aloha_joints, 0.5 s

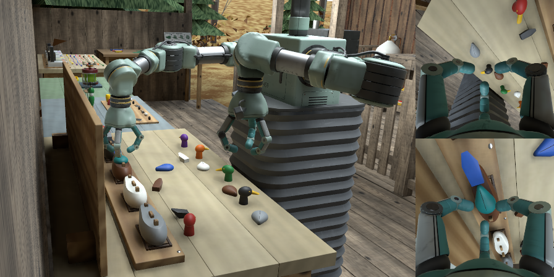R joints 90 0 -100 51 -117 100 68, 613 2 88, 2 -3 -100, -67 74 -4, 43, tips 0 -30 132, 26 14 132, -25 14 132. L joints 98 72 -87 126 -123 120 3, 370 351 186, 0 0 -100, 98 -18 0, 39, tips 0 28 132, 23 -14 132, -24 -14 133. Torso joints 400. Base. Camera 829 1242 507, -36 -89 -28, -93 36 4
[1.708, 1.256, -1.517, 2.193, -2.146, 2.093, 0.057, 0.27, 0.000, 0.028, 0.132, 0.023, -0.014, 0.132, -0.024, -0.014, 0.133, 1.572, -0.001, -1.739, 0.890, -2.039, 1.746, 1.180, 0.30, 0.000, -0.030, 0.132, 0.026, 0.014, 0.132, -0.025, 0.014, 0.132, 0.400, 0.000, 0.000, 0.000]

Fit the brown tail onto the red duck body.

[1.707, 1.257, -1.517, 2.192, -2.146, 2.093, 0.056, 0.28, 0.000, 0.028, 0.133, 0.024, -0.014, 0.132, -0.024, -0.014, 0.133, 1.582, -0.022, -1.702, 1.060, -2.067, 1.773, 1.489, 0.27, 0.000, -0.028, 0.132, 0.024, 0.013, 0.132, -0.024, 0.014, 0.132, 0.400, 0.000, 0.000, 0.000]
